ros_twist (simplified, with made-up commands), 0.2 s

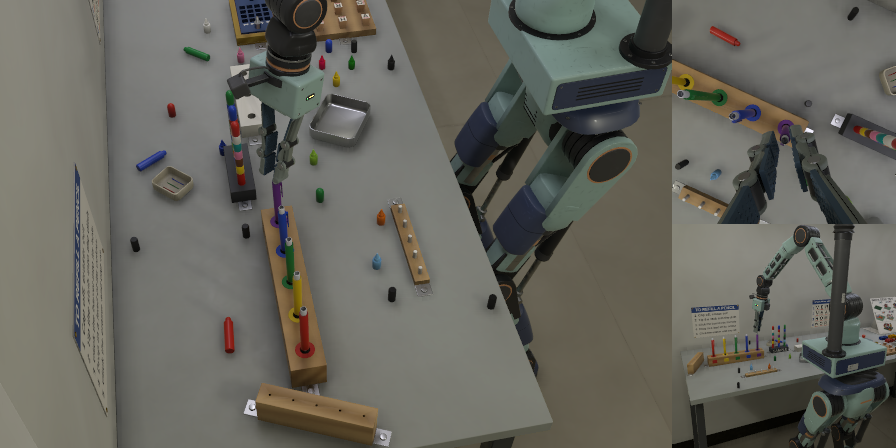R 561 185 963, 18 10 -98, 59 -80 2, 16. Base. Camera 696 1126 1921, -16 -63 -76, -97 24 0

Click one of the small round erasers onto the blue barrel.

twist: {linear: {x: 0.000, y: 0.000, z: 0.000}, angular: {x: 0.00, y: 0.00, z: 0.00}}
gripper: {position: 0.017}
cmd_vel: {linear: {x: 0.000, y: 0.000}, angular: {z: 0.00}}
